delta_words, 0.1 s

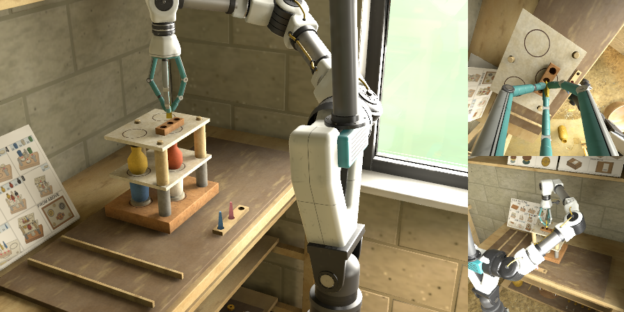R -186 565 1576, 0 100 0, 89 0 -46, 3, tips 0 -6 199, 7 4 199, -7 4 199. Base. Camera 887, -1 41 91, 100 2 0

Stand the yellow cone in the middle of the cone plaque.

R left 1 down 11 away 1 tipnear 1 cw 1 tipright 1 close 3t500506498i492496497m508495496 B500500500
